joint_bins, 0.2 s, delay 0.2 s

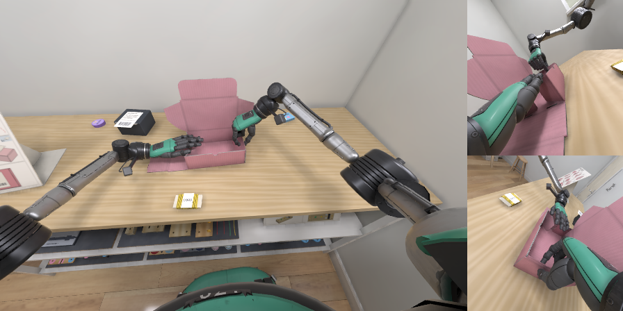R joints 58 28 -44 71 84 -82 -61, 555 -113 66, 1 3 -100, 5 100 3, 2, tips 16 34 122, 19 57 123, 6 45 63, -10 43 56, -22 42 51. L joints 53 34 -59 53 140 -67 -96, 549 111 3, 2 -61 -79, -16 78 -61, 28, tips 49 -105 74, 26 -143 97, 4 -153 102, -17 -143 100, -40 -122 85. Torso joints 284. Base. Head -8 43. Camera 115 -12 488, 66 -11 -74, -14 -99 1

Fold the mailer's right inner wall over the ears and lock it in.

122 129 136 124 139 130 117 0 128 128 128 128 128 128 128 128 128 128 128 128 128 128 128 128 128 128 128 128 128 128 86 128 128 128 128 128 128 128 128 128 128 128 128 128 128 128 128 128 128 128 128 128
